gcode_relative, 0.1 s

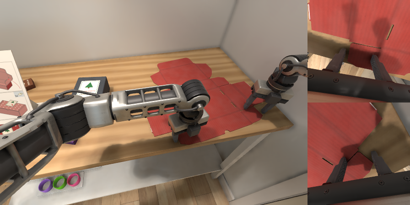R 466 -446 14, 2 6 -100, -35 -93 -6, 59. L 364 -132 14, 2 -5 -100, 27 -96 5, 61. Base. Head -4 49. Camera 118 -5 484, 65 -5 -76, -7 -100 0

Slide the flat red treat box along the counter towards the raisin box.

T1 G91 G1 X-0.9 Y4.6 Z0.2 A0.0 B0.0 C0.0 S59.0
T2 G91 G1 X1.0 Y-2.4 Z0.2 A0.0 B0.0 C0.0 S60.7
